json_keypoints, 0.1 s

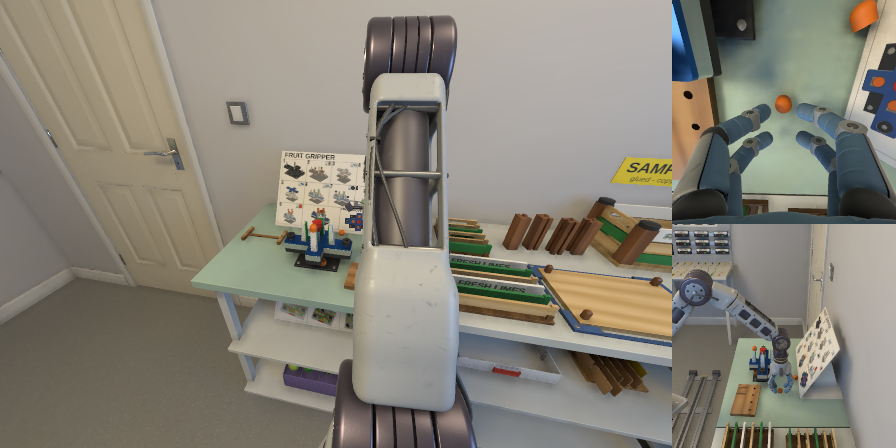R 612 -487 40, 0 0 -100, 50 -87 0, 27, tips 18 -22 147, 18 22 146, -18 22 146, -18 -22 147. Base. Head -52 31. Camera 295 119 511, 52 -68 -51, -79 -61 0
{"arm": {"points": [612.0, -487.4, 160.3, 600.6, -466.9, 40.3, 624.3, -507.9, 40.4], "thumb": [18.4, -21.6, 146.8], "index": [18.4, 21.7, 146.2], "middle": [-18.4, 22.0, 146.4], "ring": [-18.4, -21.9, 146.5]}, "base": [0.0, 0.0, 0.000], "head": [-0.915, 0.541]}

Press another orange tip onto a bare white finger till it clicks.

{"arm": {"points": [612.5, -488.2, 145.3, 599.8, -467.3, 25.5, 623.2, -508.6, 25.2], "index": [18.4, 21.6, 146.3], "middle": [-18.4, 22.0, 146.1], "ring": [-18.4, -21.8, 146.6]}}
